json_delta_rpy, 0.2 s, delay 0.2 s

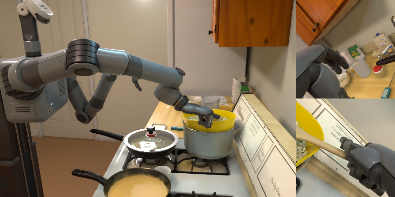R 742 -158 1107, 27 -16 -95, 94 -17 30, 0, tips 66 96 79, 25 45 58, 6 43 54, -14 42 49. L 492 263 1204, 41 24 -88, -74 -46 -48, 65, tips 17 -6 124, 27 -87 124, 6 -88 125, -13 -40 67. Base. Camera 568 -1065 1507, -5 96 -28, 100 4 -3

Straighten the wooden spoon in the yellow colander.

{"left": {"grip": 0.67}}
